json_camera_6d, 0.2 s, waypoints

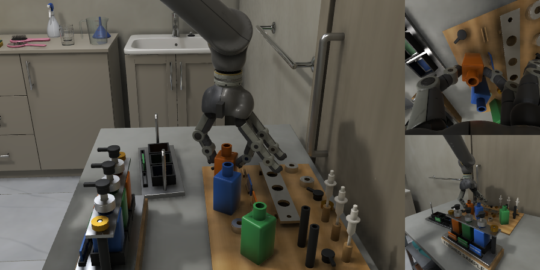R 55 50 961, 0 91 42, 95 13 -29, 41, tips 0 -33 176, 30 120 161, 0 31 178, -30 120 161. Camera 537, 0 -91 -42
{"arm": {"position": [0.055, 0.050, 0.961], "rotation": [0.321, -0.398, 0.860, 0.947, 0.132, -0.292], "gripper": 0.041, "thumb": [0.000, -0.033, 0.176], "index": [0.030, 0.120, 0.161], "middle": [0.000, 0.031, 0.178], "ring": [-0.030, 0.120, 0.161]}}

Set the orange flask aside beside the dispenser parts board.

{"arm": {"position": [0.055, 0.047, 0.960], "rotation": [0.321, -0.397, 0.860, 0.947, 0.132, -0.292], "gripper": 0.024, "thumb": [0.000, 0.005, 0.158], "index": [0.030, 0.115, 0.165], "middle": [0.000, -0.024, 0.146], "ring": [-0.030, 0.115, 0.165]}}
